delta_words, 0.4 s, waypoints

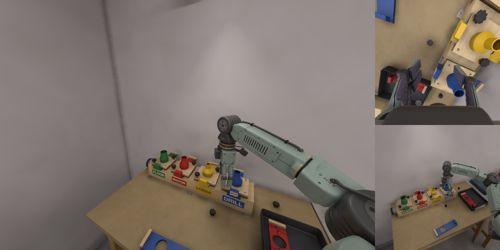R 161 385 465, 0 100 -1, 4 1 100, 74. Base. Camera 569, 0 29 96, 100 0 0

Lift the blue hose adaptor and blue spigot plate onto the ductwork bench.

R right 71 up 25 away 49 cw 20 close 1 B500500500
